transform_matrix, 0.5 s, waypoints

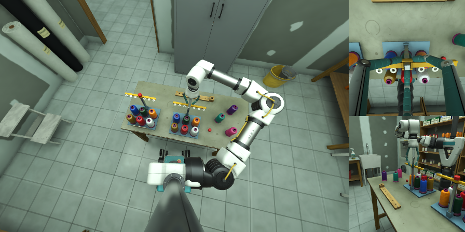R 471 -99 242, -3 -1 -100, -65 -76 3, 29, tips 0 -20 199, 19 11 200, -17 11 199. Base. Camera 76 -5 1033, 36 2 -93, 3 -100 0
matrix: 0.757 -0.653 -0.032 0.471 -0.654 -0.757 -0.014 -0.099 -0.015 0.031 -0.999 0.242; gripper: 0.029; thumb: 0.000 -0.020 0.199; index: 0.019 0.011 0.200; middle: -0.017 0.011 0.199
base: 0.000 0.000 0.000

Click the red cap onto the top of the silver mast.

matrix: 0.757 -0.653 -0.033 0.456 -0.654 -0.757 -0.014 -0.101 -0.015 0.032 -0.999 0.286; gripper: 0.043; thumb: 0.000 -0.028 0.199; index: 0.025 0.014 0.199; middle: -0.024 0.014 0.199
